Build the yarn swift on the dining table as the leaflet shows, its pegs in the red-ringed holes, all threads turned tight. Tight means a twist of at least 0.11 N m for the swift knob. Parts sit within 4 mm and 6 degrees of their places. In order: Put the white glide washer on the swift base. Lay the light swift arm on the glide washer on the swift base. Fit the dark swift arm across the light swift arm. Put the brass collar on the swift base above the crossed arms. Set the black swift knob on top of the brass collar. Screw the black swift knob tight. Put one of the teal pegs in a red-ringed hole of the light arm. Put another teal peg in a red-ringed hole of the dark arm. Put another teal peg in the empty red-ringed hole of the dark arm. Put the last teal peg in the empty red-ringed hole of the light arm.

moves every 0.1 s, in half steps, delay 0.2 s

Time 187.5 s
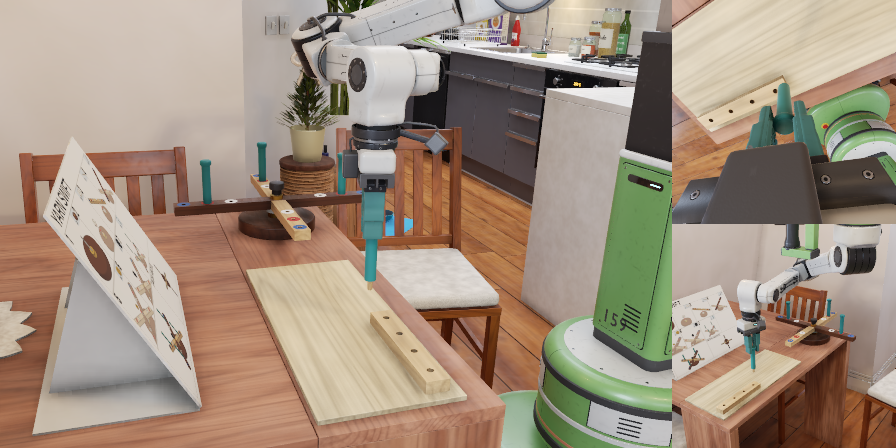C519 R514585485500600500496500600023e495523569

R453490605e551458607
R454490607e557454601
R455490605e562456593
R455492605e565460584
R453492605e567462575
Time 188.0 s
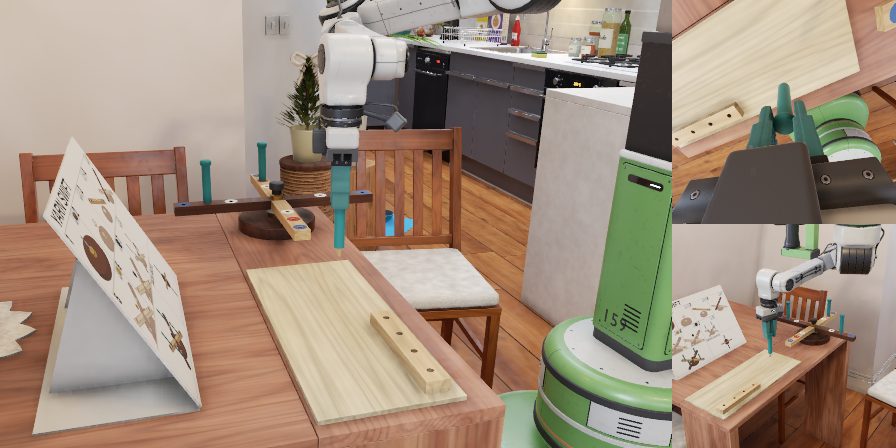C519 R502583513500600500496500600023e507513598

R454490607e567458565
R455490605
R453490605
R453490603
R457492598
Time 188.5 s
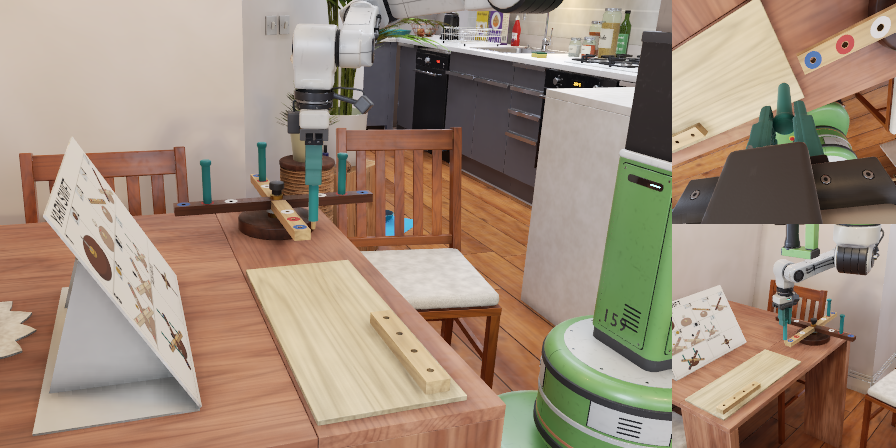C519 R490581540500600500496500600023e525503617

R469508572e529488517
R482520542e515498509
R492518517
hold
hold
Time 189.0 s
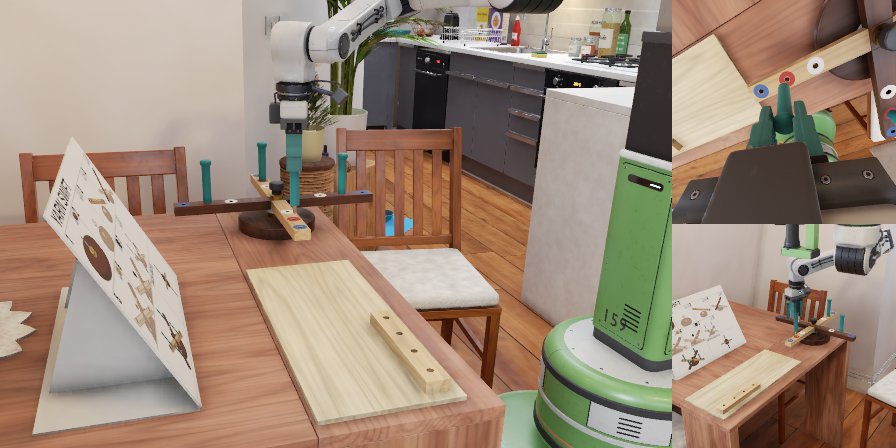C519 R481582561500600500495500600023e535499624

hold
R502500499
hold
R502500499
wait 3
R500508500
R500514500
R499518496504500501500
